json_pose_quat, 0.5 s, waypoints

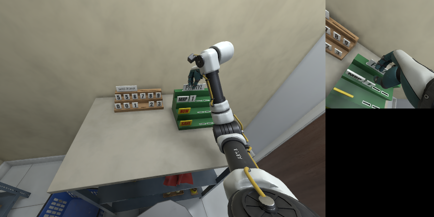R 527 -469 218, 5 2 -100, 95 -31 4, 18, tips 15 30 124, 24 63 125, 7 64 125, -10 40 66, -21 39 59. Base. Head -28 35. Camera 118 -47 513, 66 -38 -65, -47 -88 4
{"arm": {"position": [0.527, -0.469, 0.218], "rotation": [0.004, 0.809, 0.587, 0.027], "gripper": 0.018, "thumb": [0.015, 0.030, 0.124], "index": [0.024, 0.063, 0.125], "middle": [0.007, 0.064, 0.125], "ring": [-0.010, 0.040, 0.066], "little": [-0.021, 0.039, 0.059]}, "base": [0.000, 0.000, 0.000], "head": [-0.492, 0.615]}

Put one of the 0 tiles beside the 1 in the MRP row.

{"arm": {"position": [0.686, -0.380, 0.223], "rotation": [-0.049, 0.808, 0.582, 0.085], "ring": [-0.010, 0.040, 0.065], "little": [-0.021, 0.040, 0.059]}}
